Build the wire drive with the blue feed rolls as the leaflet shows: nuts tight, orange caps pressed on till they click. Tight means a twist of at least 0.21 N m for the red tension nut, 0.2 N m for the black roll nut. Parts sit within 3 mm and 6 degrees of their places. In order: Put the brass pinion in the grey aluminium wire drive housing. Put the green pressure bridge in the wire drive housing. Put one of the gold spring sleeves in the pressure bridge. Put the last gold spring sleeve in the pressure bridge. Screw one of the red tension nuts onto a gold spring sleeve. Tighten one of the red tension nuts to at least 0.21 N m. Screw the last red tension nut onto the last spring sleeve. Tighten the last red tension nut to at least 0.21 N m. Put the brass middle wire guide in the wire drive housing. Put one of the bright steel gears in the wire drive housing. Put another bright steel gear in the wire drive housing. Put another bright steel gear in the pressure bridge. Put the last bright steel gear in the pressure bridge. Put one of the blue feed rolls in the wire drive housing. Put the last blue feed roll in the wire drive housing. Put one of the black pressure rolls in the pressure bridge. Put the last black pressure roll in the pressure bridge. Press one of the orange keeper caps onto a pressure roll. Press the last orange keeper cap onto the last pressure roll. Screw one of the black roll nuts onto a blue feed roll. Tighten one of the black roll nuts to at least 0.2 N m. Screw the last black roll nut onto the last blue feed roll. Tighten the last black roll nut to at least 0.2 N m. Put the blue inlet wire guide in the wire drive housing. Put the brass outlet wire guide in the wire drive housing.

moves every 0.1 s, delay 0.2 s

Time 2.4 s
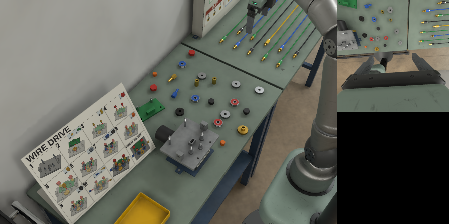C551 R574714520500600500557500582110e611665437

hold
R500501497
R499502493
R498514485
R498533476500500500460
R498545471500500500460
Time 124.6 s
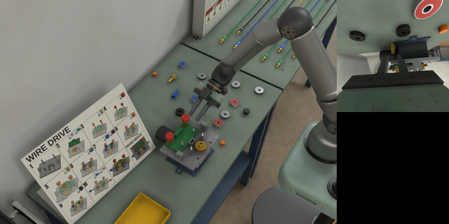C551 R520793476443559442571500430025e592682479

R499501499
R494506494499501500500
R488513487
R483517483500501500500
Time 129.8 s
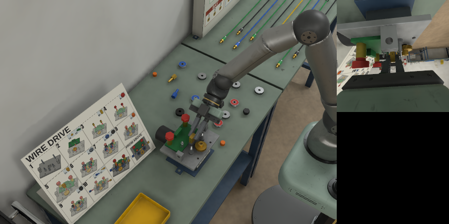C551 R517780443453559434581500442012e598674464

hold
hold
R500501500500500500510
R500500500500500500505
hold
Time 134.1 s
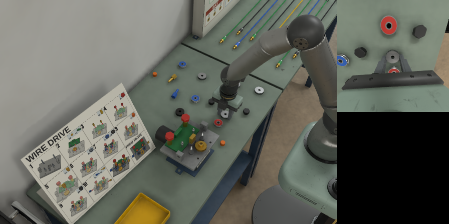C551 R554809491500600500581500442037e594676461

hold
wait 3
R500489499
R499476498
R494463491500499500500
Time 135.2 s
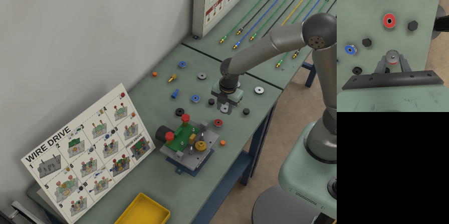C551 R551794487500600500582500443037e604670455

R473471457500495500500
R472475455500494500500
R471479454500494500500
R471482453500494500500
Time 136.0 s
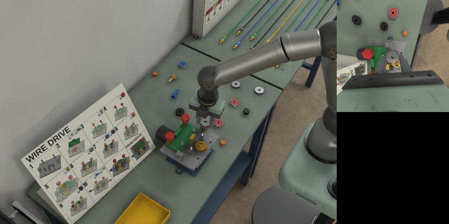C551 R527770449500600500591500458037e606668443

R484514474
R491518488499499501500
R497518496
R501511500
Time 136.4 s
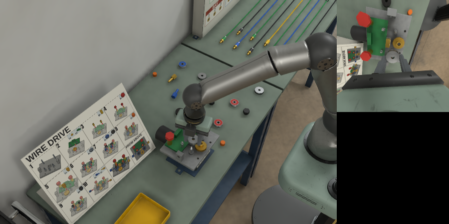C551 R517771434501600500593499464037e597673437

hold
hold
hold
hold
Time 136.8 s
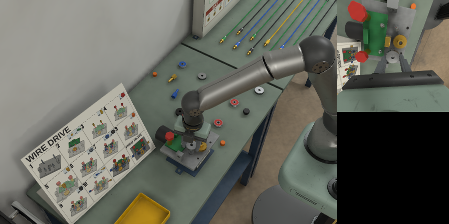C551 R516777432500600500594500465037e595674437

R500500501
R500501501
R500503501
R500505500
R500505500
R500505500
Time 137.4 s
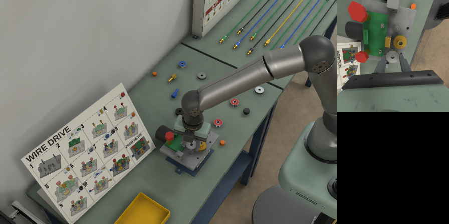C551 R516778432500600500594500465037e595675437

R500505500
R500505500
R500505500
R500505500
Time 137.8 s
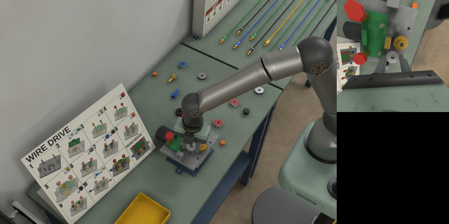C551 R516780432500600500594500465037e593675437

R500505500
R500505500
R500505500
R500504500
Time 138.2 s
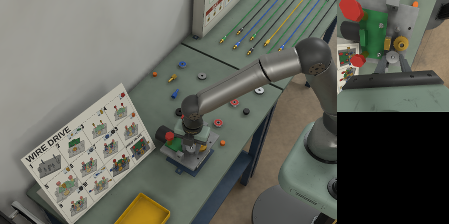C551 R516782432500600500594500465037e592676437

R500504500
R500505500
R500505500
R500504500
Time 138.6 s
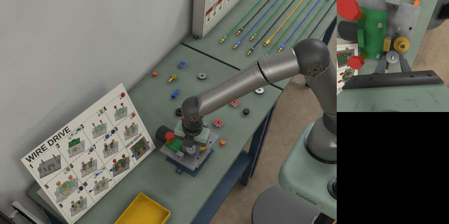C551 R516785432500600500594500465037e591677436

hold
R500502500
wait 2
R500501500500500500510
R500501500500500500505
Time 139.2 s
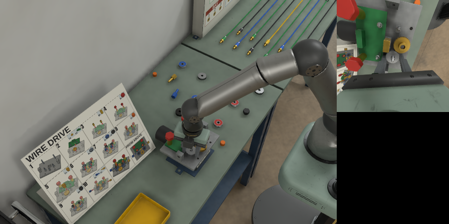C551 R516786432500600500594500465037e591677436

R500500500
hold
hold
hold
hold
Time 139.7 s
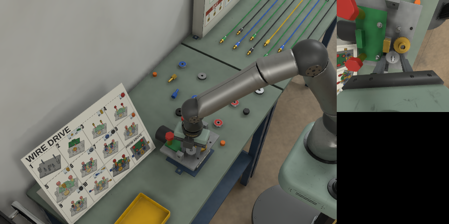C551 R516786432500600500594500465042e591677436

hold
R500489500
R500477501
R500470503
R501471509500500500508
R504477526500501500500
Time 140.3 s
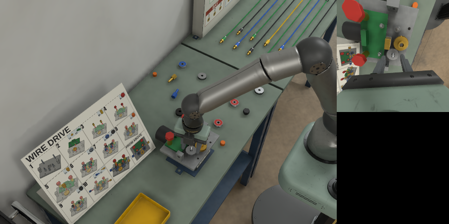C551 R516779432500600500594500465042e593675437

R507484544500503499500
R508492555500504499500
R508499559500504500500
R508503560500504500500
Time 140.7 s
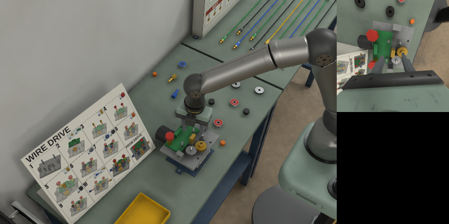C551 R518770446500600500592500462050e599672441

R508505561500504500500
R508507560501504500500
R509508560501504500500
R509510559500504500500
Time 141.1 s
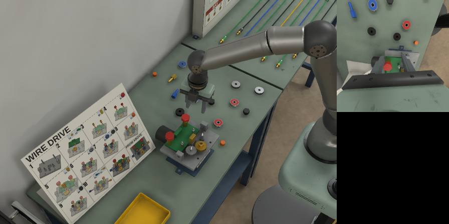C551 R522772473500600499590500456050e599672449

R508512559500504500500
R508513559500504500500
R508514559501503500500
R509516558501503500500
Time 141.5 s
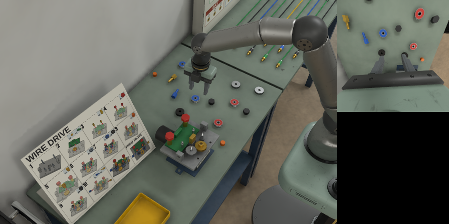C551 R526776500500600499587500451050e595674458

R508518557500504500500
R508520557500504500500
R508523555500504500500
R507528550501503501500
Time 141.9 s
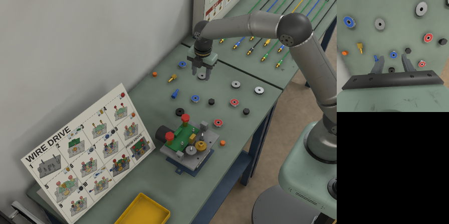C551 R530784526501600499584499446050e589681470

R506531543501503501500
R504528528
R502522513
R500512503
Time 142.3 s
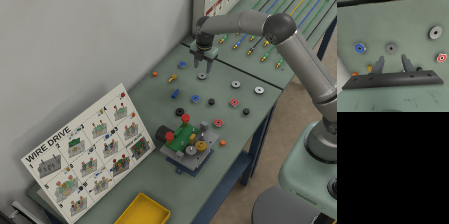C551 R533796546500600500581500442050e584692484

hold
hold
hold
R500511500
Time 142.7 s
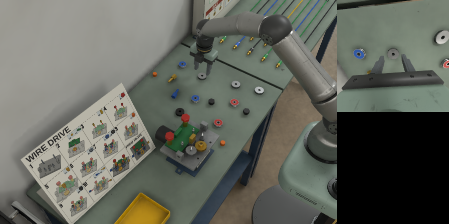C551 R533801548500600500581500442050e582695488

R501521499
R501520499
R501513500
R500507500
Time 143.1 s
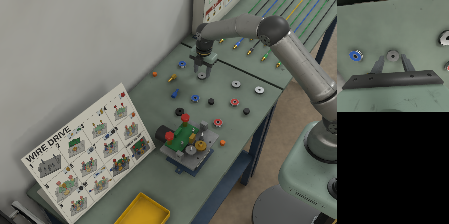C551 R534806548500600500581500442050e581697488

hold
hold
R500500500500500500460
R500500500500500500460
R500500500500500500460
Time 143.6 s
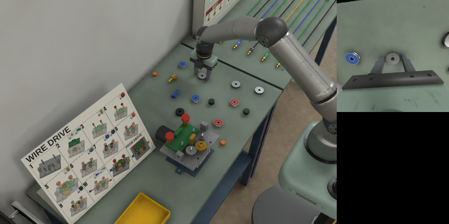C551 R534809548500600500581500442050e580699489

R500500500500500500490
R500500500500500500490
R500500500500500500490
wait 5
R500489499
R499478494
R499471478
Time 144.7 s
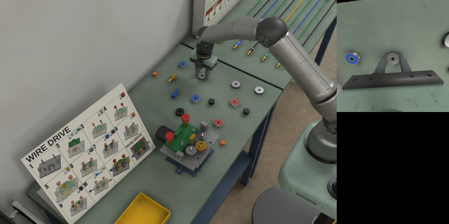C551 R534809548500600500581500442036e580699489

R498468461
R497468449
R496471445
R496474442
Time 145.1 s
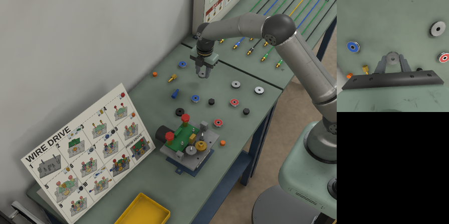C551 R533797538500600500582501442036e584690481

R497475440
R497477440
R497479440
R496480439
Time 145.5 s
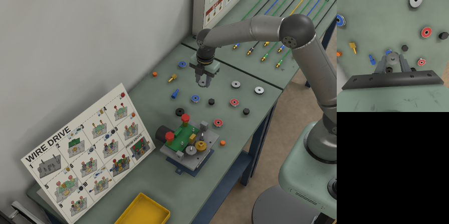C551 R531785513500600500581501442036e591678465

R496481439
R496483439
R497485439
R496487437
